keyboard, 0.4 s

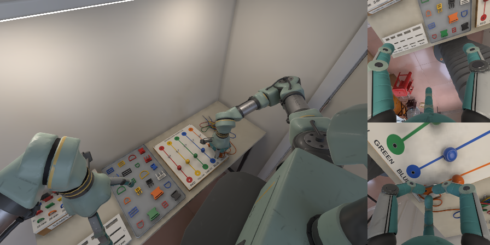R 172 741 485, 0 100 0, 30 0 95, 18, tips 0 -17 133, 14 8 133, -15 9 133. L -206 467 136, 0 100 0, 62 0 78, 142, tips 0 82 147, 71 -41 147, -71 -41 147. Base. Camera 1537, 0 73 69, 100 1 0

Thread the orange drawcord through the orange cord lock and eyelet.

R> d12 r3 s6 e26 x1 index -1 0 0
